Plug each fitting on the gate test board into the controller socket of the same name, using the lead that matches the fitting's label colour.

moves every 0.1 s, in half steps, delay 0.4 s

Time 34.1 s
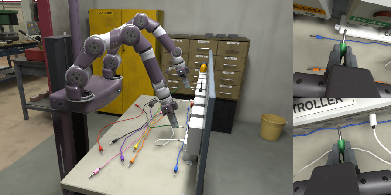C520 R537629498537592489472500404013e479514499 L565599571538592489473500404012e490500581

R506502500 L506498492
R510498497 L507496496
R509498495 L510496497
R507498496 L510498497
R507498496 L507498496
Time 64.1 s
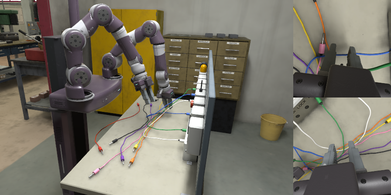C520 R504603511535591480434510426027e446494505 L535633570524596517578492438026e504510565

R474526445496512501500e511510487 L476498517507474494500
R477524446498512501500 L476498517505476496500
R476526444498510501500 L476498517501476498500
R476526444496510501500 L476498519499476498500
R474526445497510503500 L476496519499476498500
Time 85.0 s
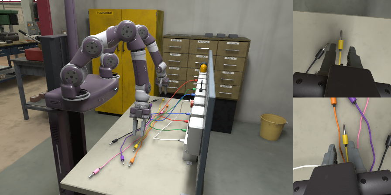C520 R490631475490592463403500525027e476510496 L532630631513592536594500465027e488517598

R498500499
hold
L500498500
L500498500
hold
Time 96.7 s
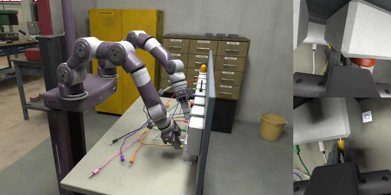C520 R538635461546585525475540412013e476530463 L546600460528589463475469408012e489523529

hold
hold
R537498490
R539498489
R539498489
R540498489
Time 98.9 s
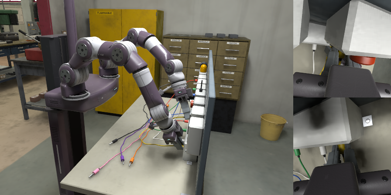C520 R539636460546585525475539412013e476529463 L546599460529588463475469408018e487519530

L499498502500500500481
hold
hold
hold
hold
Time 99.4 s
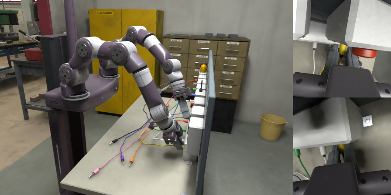C520 R539636460546585525475539412013e476529463 L544599461530587461474468409018e486517531

hold
L506498500499498498500
R504502501 L514494498
R506502500 L520494498499498496500
R509502502 L526492497
L528492496
L529492494496498493500
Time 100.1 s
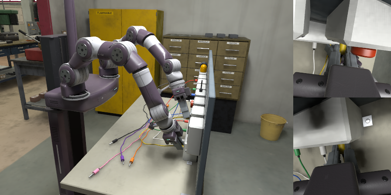C520 R539636460546585525475539412013e476529463 L544599461530587461474469409013e486517530

R508504500
hold
hold
R504502501 L515494500496498495500
R501500502500500500510 L505498503497500497500
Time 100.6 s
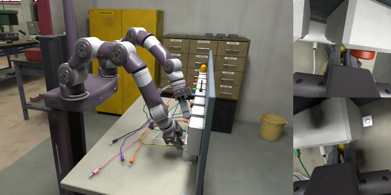C520 R539636460547585524475539412013e476530463 L545599461529588462474469408013e487519530

R499500502500500500506 L501498504499500498500
hold
hold
hold
hold
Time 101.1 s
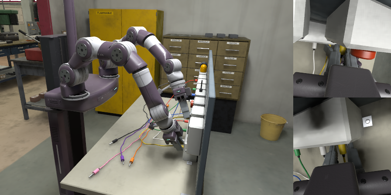C520 R540636460546585525475539412023e476530463 L545599461529588461474468409012e487518530

hold
R493498504499500498500
R487500506499502498481
hold
hold
hold
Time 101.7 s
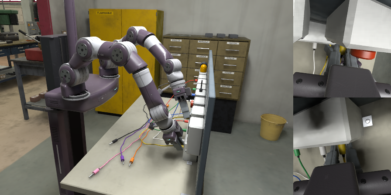C520 R539636460547585524475539412019e475529463 L545599461529588462474469409013e486517530

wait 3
R502498501500500500500 L502498501
R508498500499500498500 L504498501
R516496498 L506500500
R522496496497500497500
R524496495 L506500500
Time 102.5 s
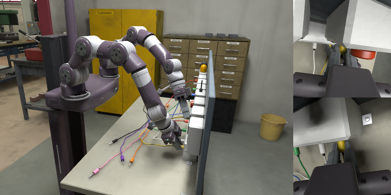C520 R538636461548584524474539412013e474529464 L545599461529588462474469409013e486517530

R526496495
R529496494498502494500 L506500500
hold
R531494493 L508500500
hold
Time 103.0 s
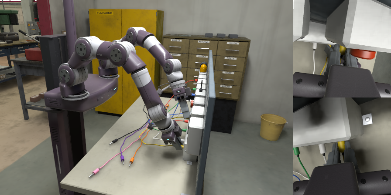C520 R538636461547585524475539411013e475530463 L545599461530588462474469408013e487518530

hold
R512498499498502494500 L499498502
R495500504499502498500 L493498504
R489500505 L490498507
L490498507
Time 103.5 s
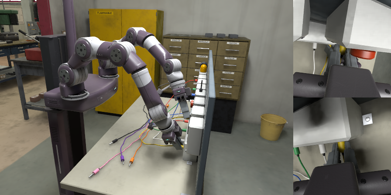C520 R539636461547585525475539412013e476530463 L545599461530588462474469408013e487519530

R497500503 L497498505
R504500501498500501514 L505496503500500500514
hold
R501498502500500500500 L499498504
R497498503
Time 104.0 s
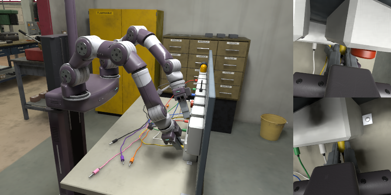C520 R539636461548585524475539412013e474529464 L545599461530587461474469409013e486516531

hold
hold
hold
hold
hold
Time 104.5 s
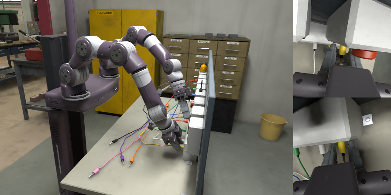C520 R539636461547585524475539412027e474530464 L545599461530587461474469409027e486517531

R492498500496508501500 L495492505
R483496499492518502500 L491486511500498500500
R465494495493520506500e489478511 L479478522502490499500e497490503
R452494491494520508500e487474506 L467474532504482499500e472466512
R446494486495518512500e484474502 L451476541504476499500
R444492486497516518500 L437482551504474501500
R443494489499516525500 L428488555504474501500
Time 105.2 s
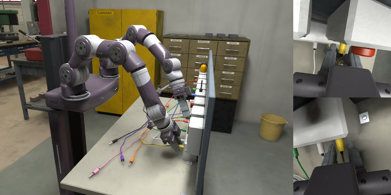C520 R538636460548585520470537412027e473528465 L544598461530587461474469409027e485515531

R445494488498516530500 L429490557504474501500
R452496491495514528500 L440494554504478501500
R459496493492512525500 L449496549504480501500
R461496494490512524500 L454498544504482501500
R462498492489512520500 L459500540504484501500
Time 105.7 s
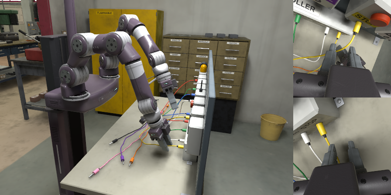C520 R523634456538592508450527418027e470519466 L530592473538588472494472404027e474502536

R465500493487512514500 L465500539504486501500
R469500494484512511500 L469500538502486501500
R473496493484512509500 L469500538502486501500
R473494491483512505500 L472502541502486501500
R473496493485512498500 L476506542502486501500
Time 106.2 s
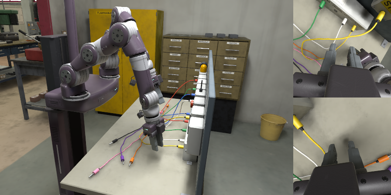C520 R512633454517598498436510424027e475512466 L516591485542589482511475404027e465494542

R470498496486512494500 L479508543502486501500
R466496497485514492500 L483512552504482501500
R456496500489518489500 L489520565504478501500
R447500502493520490500 L494528576505476503500
R444500501496522493500 L495530580505474503500e510498506
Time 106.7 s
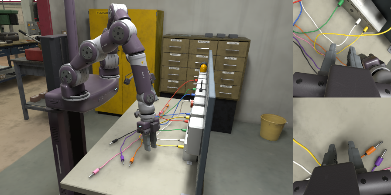C520 R504633452511598484428497431027e474510470 L509592495543590489524477406027e460491546

R446498500498522494500 L497530580505474503500e511500503
R446498500500522494500 L499532579505474503500e514504504
R446498499498522492500 L497530580502474501500e514506506
R446496499494522493500 L498528582502474501500e518504505
R450496499494522493500 L498528584505474503500
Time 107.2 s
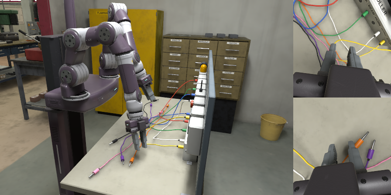C520 R493632452516595473417498444027e460512476 L506598514543590502544481412027e460490549

R456498498493522498500 L498530584505474503500
R468498498494520502500 L500530583505474503500
R482498501497516503500e518494499 L503530584503474503500e524516520
R492500500497512505500 L501530587503474503500
R498500501 L502530589503474503500
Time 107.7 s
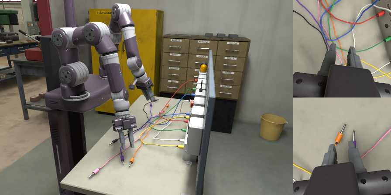C520 R480631451517593468408503461027e445513480 L506606533539591514563485424027e465491551

L502530589503474503500
R499498502 L500528589505474503500
L500528589505474503500
L502528589503474503500
L502528589503474503500
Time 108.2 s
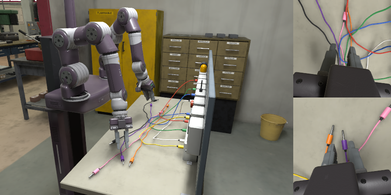C520 R474631450510592462403500475027e448512480 L506614557530592525580490441027e473495557

L502530589503474503500
L502528589503474503500
L503526584503474503500
L503522570503476503500
L503514547501476504500
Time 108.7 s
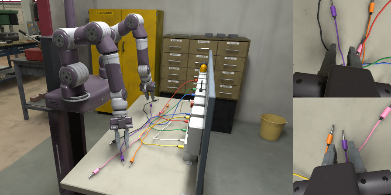C520 R474631450510592462403500475027e448512480 L506623581519592534593494463027e481503568

L503506526501480504500
L503500510502490501500
L501498502
hold
L498498501500500500500
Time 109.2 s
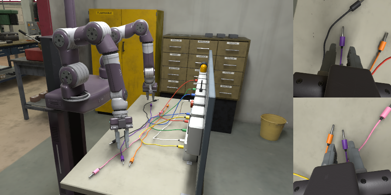C520 R474631451510592462403500475027e448512480 L507631603505592538599499489027e490509581

hold
hold
hold
hold
R498500499 L499498498
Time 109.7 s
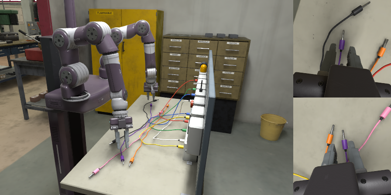C520 R474631450509592462403500475027e448512480 L508631604502592539600500494027e492510581

R497500497
hold
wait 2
R497512503502502499500 L499514502500498500500
R495528504 L499528504500496500500
R495542504500504500500 L502540506499494498500
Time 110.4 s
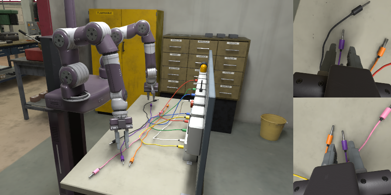C520 R474631450509592462403500475027e448512480 L508631604502592539600500494027e492510581

R495548504 L500548506
R495540504499502498500 L499542502500498500500
R497530503 L498530501
R498518501 L498518501
R498508501e507506496 L498508501
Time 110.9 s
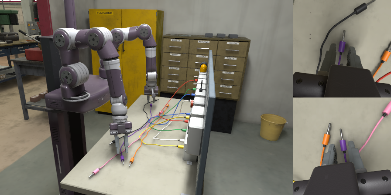C520 R473638451508592462403499478027e449517479 L508638605501592539600500497027e495515582

hold
hold
hold
R500504500500500500473 L500504500499500498473
hold
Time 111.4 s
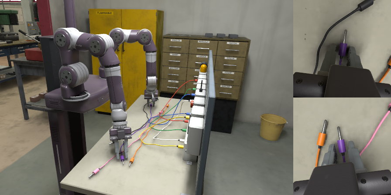C520 R473644451509592462402500478027e451524479 L508644605501592539600500498026e496522582

L500504500500500500500
hold
hold
hold
hold
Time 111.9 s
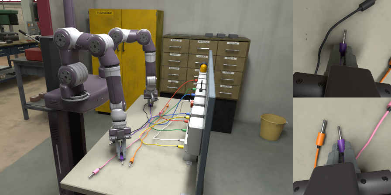C520 R472644451509592462402500478013e451524479 L507644605501592539600500498012e495523582

R501500502 L499502498499512496500
R499498504 L499498496501524496500
R498490507500500500500 L493492491499530498500e455496496
R495484512501500504500 L493484490500530500500e455490496
R496478514500496506500 L494478487499528502500e460484497
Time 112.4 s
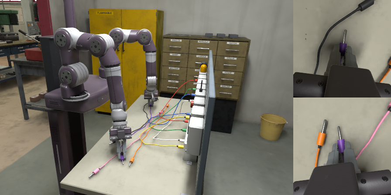C520 R473644451508592462402500478013e451524479 L508644605501592539600500497012e495523582

R498476515498492509500e505486505 L498474484497528505500e471476500
R499472513498490509500 L502470485493530506500
R503466510498486507500 L506464486491530507500
R507460509499484504500 L513458488493528504500
R510456506498484501500 L518454489494528500500
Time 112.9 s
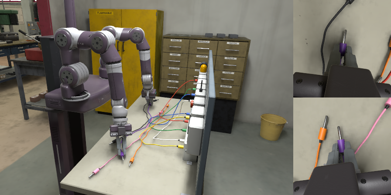C520 R472641454506592462403496476013e452521481 L507641602512592536595499470012e484520581

R511454503500484500500 L519454486496528499500
R513452503501486498500 L519452486498528501500
R513452503501486496500 L522452488497528505500
R513454503503484495500 L522452490496528509500
R511460503505486495500 L518458491496526509500
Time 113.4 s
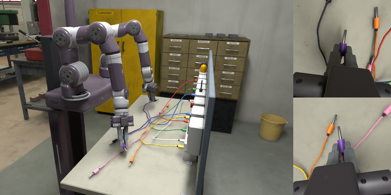C520 R474632456508592461407492464013e450512484 L510631599517595526584499446012e479510583

R509464504503488495500 L516464491494522510500
R509468504501490496500 L512468490495520512500
R512472507501490498500 L511476489493520510500e510478506
R515474508502490499500e496488501 L509484487490518509500e494492508
R516474512500488500500e494492502 L505488480485520506500e494496508
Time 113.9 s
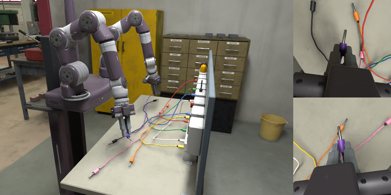C520 R478618457518592466414498450013e442502484 L516617595519597517565501424012e481497584

R520476519499488498500 L503498472482524503500e501502510
R523478525502488499500e532470502 L503506466479526500500e502504506
R528478527502486499500e540468501 L504512462481528497500
R533482530500484500500e521482507 L508514460481528493500e505516505
R534480532500484500500e510488512 L505514459486528485500e509514502
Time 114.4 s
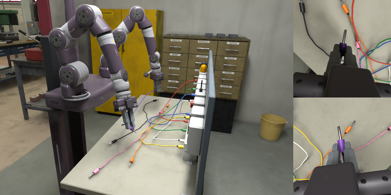C520 R482611459523592468419500441013e438496486 L519612592513599506552499415012e483491586

R534476532500484500500e510486512 L501514458491528482500e502506499
R534476532500484500500 L501516458495528481500
R534476532502484499500 L503518458497526482500
R534476532502484499500 L501520458496526485500e465540485
R534478532500484500500 L501518458496528487500e470540488
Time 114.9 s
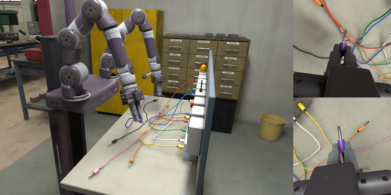C520 R492605468527592472429500430013e444490488 L521616581519597486526481405012e485494587

R536478532500484500500 L503516460495528489500e479534491
R537478529500484500500e508494506 L508516460495526489500e493532491
R543484521500484500500e514504504 L521514465495526489500
R551490511502484499500e523510500 L539510470493526490500
R560498500502484499500e534514495 L555508474493520491500
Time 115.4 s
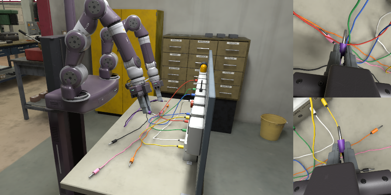C520 R502599477531592476440500420013e446487491 L522622569528593477498476403012e478503583

R566502492500484500500e540520493 L568506477496510493500
R568504489500484500500e541524491 L575504477
R567504488499484498500e542524488 L575502477499502498500
R561502489499484498500 L571500480
R556502491499484498500 L564500482
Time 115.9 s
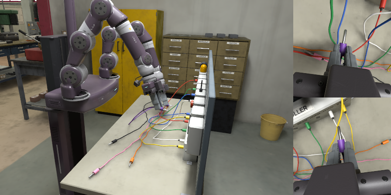C520 R517597480534592482453500412013e452488491 L533626561530589466475472407012e483511582

R540502493499484498500 L544500488
R521500494499484498500 L527498492
R509498495499490498500 L512496497
R499498498500496500500
hold
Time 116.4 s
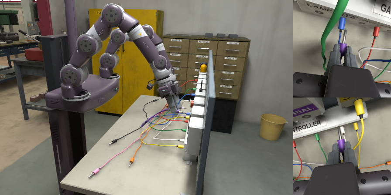C520 R534599478537592487467500406013e463495489 L552627555530589465473472408012e497516579

hold
R507498519 L494506479
R515496537 L491516459501500502500
R517494545 L490526449
R517496545502500501500 L488532449
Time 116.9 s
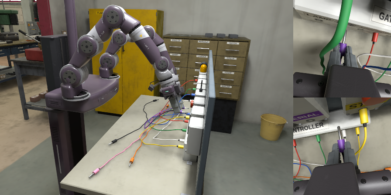C520 R536599477538592489473500404013e465496487 L555627555531588465474472408012e499517578

R516496535 L488528458
R512496522 L494520471
R509498510 L500510484
R511498501 L507502494
R510498497 L508498498
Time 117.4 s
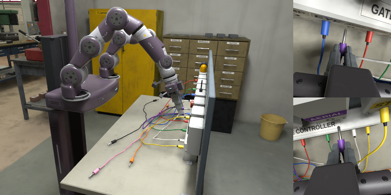C520 R541598487537592489472500404013e467498492 L553634544530589465474472407012e500522572

R509498495 L510498497
R507498496 L508498498
R505498496 L508496498
R503496497 L503498497
R501496498499500498500
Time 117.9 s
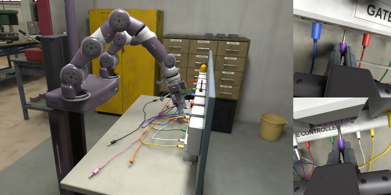C520 R544598489537592490472500404013e469499493 L554636540530589465474472408012e501525569

R500498500
hold
hold
hold
hold
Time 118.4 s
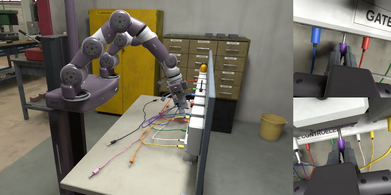C520 R546598488537592490472500404013e470500493 L556636540530589465474472407012e502525569

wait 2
R503498497 L505498496
R509498495 L513498496499500498500
R512500497 L515498496
R510500497 L517496495
R513498496 L521496492
R517500495 L523496492
R517500495499500496500 L523496494
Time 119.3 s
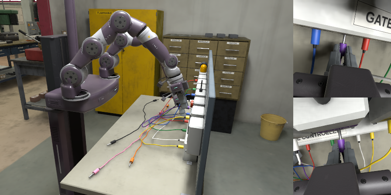C520 R547598488537592489472500404013e471501492 L556636540530589465474472407012e503526568

R519498495 L523496494
R519498495 L525496493498500494500
R519498495501500496500 L529496492
R519498495
hold
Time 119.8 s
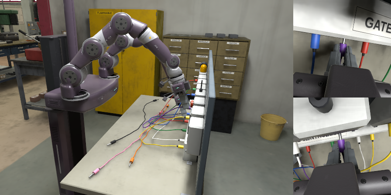C520 R549598487537592489472500404013e472503492 L558636539529589465474472407012e505526568

hold
R523500494498500494500 L531496491
R528500490 L537496490
R530500489 L539496489
R533500491500500492500 L542496488
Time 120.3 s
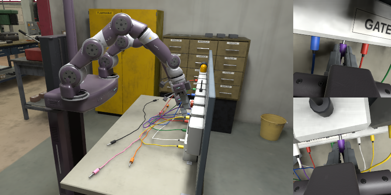C520 R549598487537592490472500404013e473503492 L559636539529589465474472408012e506527568

R534500488 L540496489
R536500488 L540496489
R534500488 L539496489
R535500490 L539496489
R536500488 L539496489500498492500
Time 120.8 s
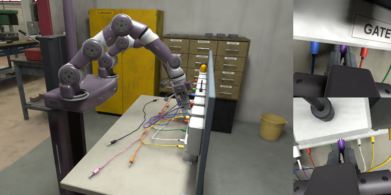C520 R550598487537592490473500404013e474504492 L561636538528589465474472408012e507528567

R536500488
hold
hold
hold
R512502497499500496500 L515496496498500494500
